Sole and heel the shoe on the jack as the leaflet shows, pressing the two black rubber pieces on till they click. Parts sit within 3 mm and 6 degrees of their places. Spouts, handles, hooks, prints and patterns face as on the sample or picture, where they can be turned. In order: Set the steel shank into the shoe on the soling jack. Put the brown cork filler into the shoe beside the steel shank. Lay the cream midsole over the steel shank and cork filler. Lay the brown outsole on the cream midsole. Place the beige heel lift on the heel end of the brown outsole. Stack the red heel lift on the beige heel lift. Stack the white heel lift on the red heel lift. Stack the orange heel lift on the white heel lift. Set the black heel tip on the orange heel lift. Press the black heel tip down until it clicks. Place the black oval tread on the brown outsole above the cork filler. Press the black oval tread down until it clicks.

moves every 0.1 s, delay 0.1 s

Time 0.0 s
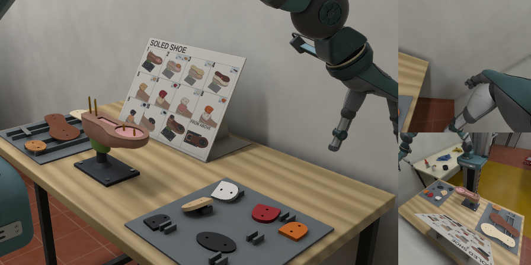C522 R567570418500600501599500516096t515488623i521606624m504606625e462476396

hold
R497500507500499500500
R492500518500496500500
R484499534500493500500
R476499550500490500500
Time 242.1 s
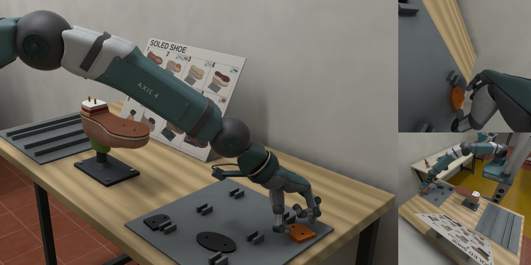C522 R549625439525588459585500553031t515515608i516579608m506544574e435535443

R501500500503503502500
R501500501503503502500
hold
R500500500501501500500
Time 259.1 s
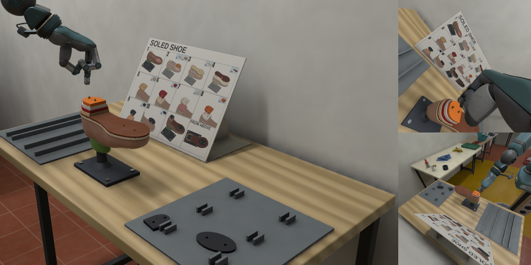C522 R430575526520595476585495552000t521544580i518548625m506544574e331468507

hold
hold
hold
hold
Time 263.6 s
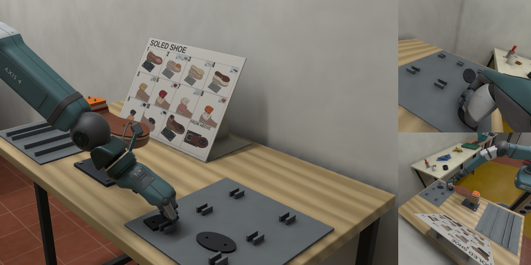C522 R485626452531590529569500427000t521544580i518548625m506544574e376529476

R487501497500501500500
R490501498i499500500
R493500499
R497499499
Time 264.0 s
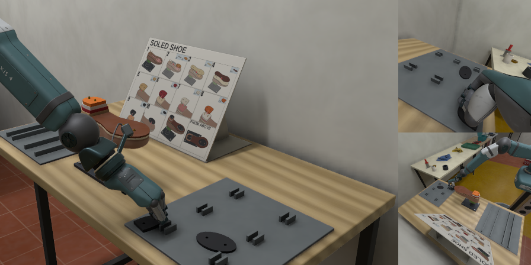C522 R480626451532590529568499427000t521544580i517548624m506544574e375525475

R500496500
R499490499
R494485499
R491485497500500500500
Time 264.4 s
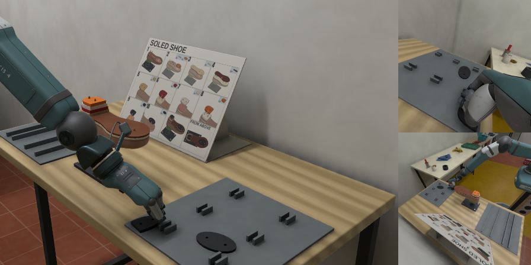C522 R479623450532590529568500427000t521544580i517548624m506544574e374521475

R490489498
R494494498500500500500
hold
hold
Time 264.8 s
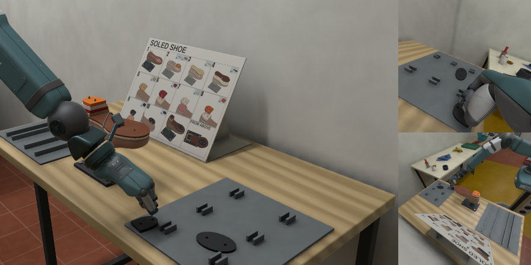C522 R476619450532591528568499426000t521544580i517548624m506544574e373517475

hold
Rt500500502i500503501
Rt499499515i498517504
Rt497483537i498536504
Rt494455541i498546500
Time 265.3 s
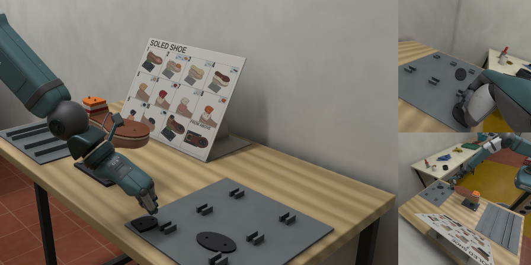C522 R476619450532591528568499426000t521544589i516557627m506544574e373517475

Rt495446527i500541496
hold
Rt499482498
Rt500494498i500505498
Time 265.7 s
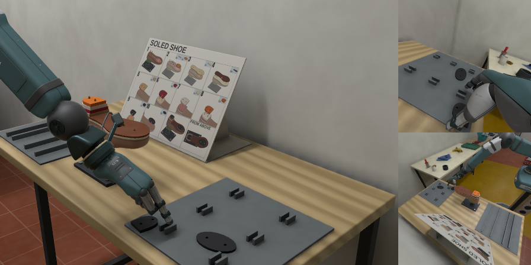C522 R476619450532591528568499426066t515492624i515602625m506544574e373517475

hold
hold
hold
hold
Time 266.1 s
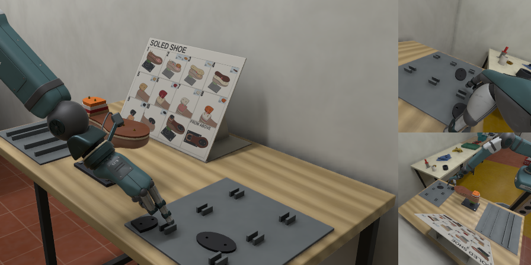C522 R476619450532591528568499426069t515488623i515601625m506544574e373517475

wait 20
R497506499t500504501i500498500
R494512499501501500500t500516501i500489500
R492516499t500517498
R492514499501501500500t500514494i500493498
R494511499t500511487i499501499
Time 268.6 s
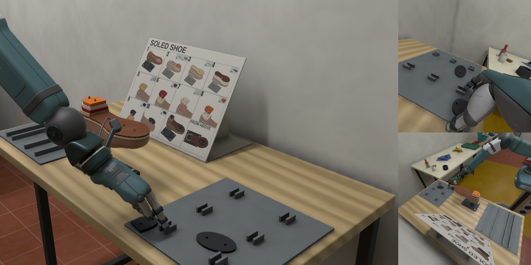C522 R474623449533590528567499425050t515504623i517595625m506544574e373519475

R496509500501501501500t500511486i497503501
Rt501508496i497489499
Rt500501504i497482493m500500497
Ri497482492
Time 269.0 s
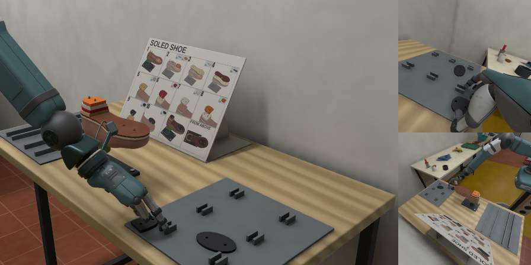C522 R474624449534590527566497425039t516515612i518596625m506544574e373519474

Rt499499503m500500497
Rm500500497
Rm500500497
Ri500495499m500500497
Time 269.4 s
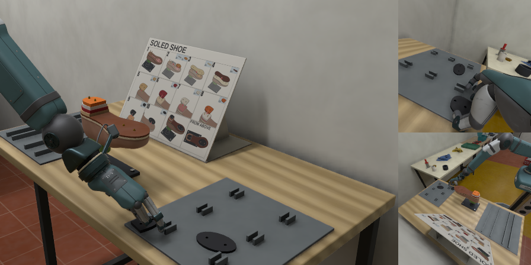C522 R473626449533590528566499425033t515514616i515581618m506544570e373520474

Rm500500497
Rm500500497
Rt500501499m500500497
Rt501500492i500500492m500500508
